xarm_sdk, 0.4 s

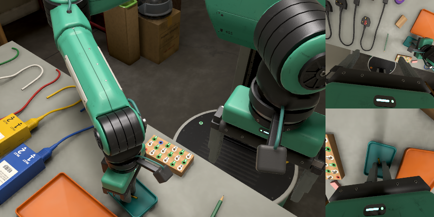R 662 -72 816, 0 1 -100, 98 19 0, 14. L 659 162 1078, 0 0 -100, 0 -100 0, 110. Camera 947 183 1457, -61 -36 -71, -52 86 1
right.set_servo_cartesian([661.9, -72.2, 816.0, -179.9, -0.4, 100.8])
right.set_gripper_position(105)
left.set_servo_cartesian([658.8, 162.4, 1077.8, -180.0, 0.1, 0.0])
left.set_gripper_position(850)

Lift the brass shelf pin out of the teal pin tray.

right.set_servo_cartesian([661.8, -72.2, 816.1, -179.9, -0.4, 100.8])
right.set_gripper_position(0)
left.set_servo_cartesian([659.1, 162.7, 1077.6, -180.0, 0.0, 0.0])
